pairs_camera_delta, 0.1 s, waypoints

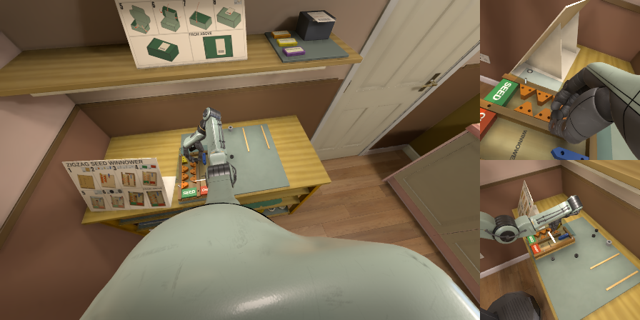R -247 -7 893, 4 80 60, -99 10 -6, 14, tips 20 38 148, 30 72 150, 8 72 149, -13 51 67. Base. Head -20 57. Camera 876, 0 -55 -84

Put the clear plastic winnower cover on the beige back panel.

position x=-8 y=+10 z=+4 rotation rx=-0.2 ry=-0.4 rz=-0.6 grip=-14 thumb thumb_x=+2 thumb_y=+18 thumb_z=-6 index index_x=-2 index_y=-10 index_z=-3 middle middle_x=+0 middle_y=-8 middle_z=-4 ring ring_x=+0 ring_y=-1 ring_z=+1 | base forward=+0 left=+0 turn_left=-0.1 | head pan=+0.3 tilt=+0.0
